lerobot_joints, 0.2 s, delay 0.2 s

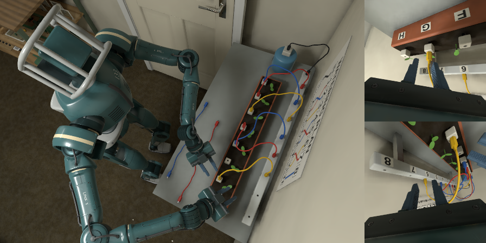R joints 85 62 -95 90 110 -32 -31, 600 -261 1020, 57 53 -63, -70 71 -4, 30. L joints 80 2 -99 85 41 -49 48, 513 -172 957, 53 -49 -69, 77 63 14, 30. Torso joints 440. Base. Camera 575 -380 2026, -20 35 -92, 97 21 -13
{"right_j1.pos": 85.3, "right_j2.pos": 62.0, "right_j3.pos": -95.2, "right_j4.pos": 90.0, "right_j5.pos": 109.6, "right_j6.pos": -32.4, "right_j7.pos": -30.8, "right_grip.pos": 28, "left_j1.pos": 79.7, "left_j2.pos": 2.3, "left_j3.pos": -98.9, "left_j4.pos": 85.2, "left_j5.pos": 41.1, "left_j6.pos": -49.3, "left_j7.pos": 48.5, "left_grip.pos": 28, "t1.pos": 440.4, "forward.pos": 0.0, "left.pos": 0.0, "turn_left.pos": 0.0}

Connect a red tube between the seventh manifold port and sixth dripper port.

{"right_j1.pos": 91.8, "right_j2.pos": 73.7, "right_j3.pos": -98.6, "right_j4.pos": 108.9, "right_j5.pos": 95.8, "right_j6.pos": -44.0, "right_j7.pos": -18.4, "right_grip.pos": 24, "left_j1.pos": 84.8, "left_j2.pos": 0.3, "left_j3.pos": -99.9, "left_j4.pos": 84.7, "left_j5.pos": 53.2, "left_j6.pos": -53.2, "left_j7.pos": 39.6, "left_grip.pos": 24, "t1.pos": 440.4, "forward.pos": 0.0, "left.pos": 0.2, "turn_left.pos": 0.0}
